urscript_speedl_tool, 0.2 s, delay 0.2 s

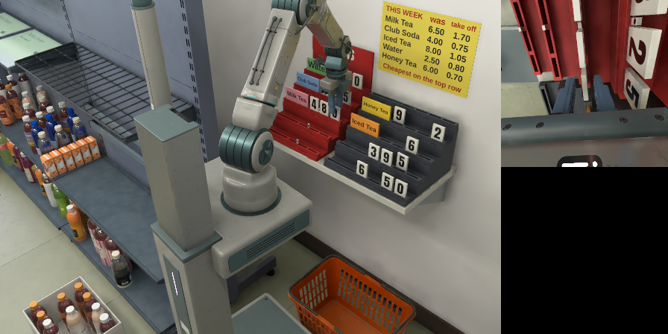R 228 872 1523, 0 100 0, 74 0 67, 25. Base. Camera 1016, -4 58 81, 100 7 0

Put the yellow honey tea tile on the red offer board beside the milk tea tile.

speedl(in_tool([0.000, 0.000, -0.015, 0.00, 0.00, 0.00]), a=5)
rq_move(198)
set_base([0.000, 0.000, 0.00])
